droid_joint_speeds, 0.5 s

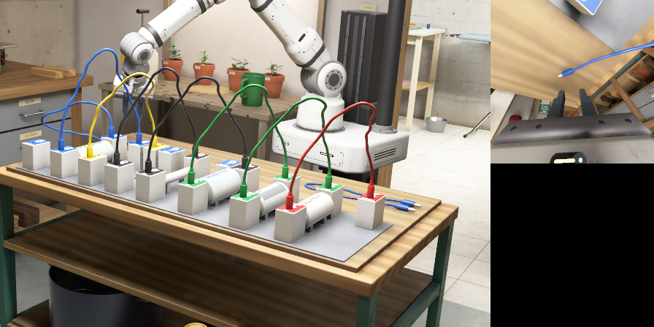R joints 22 40 87 -26 61 128, 570 -295 966, -23 -33 -92, 71 -70 7, 28. Torso joints 512. Base. Camera 1876 1263 1424, -73 -63 -28, -66 75 6

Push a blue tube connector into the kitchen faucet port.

[0.12, 0.04, -0.09, 0.34, 0.06, 0.34, 0.75, 0.000, 0.000, 0.000, 0.000]
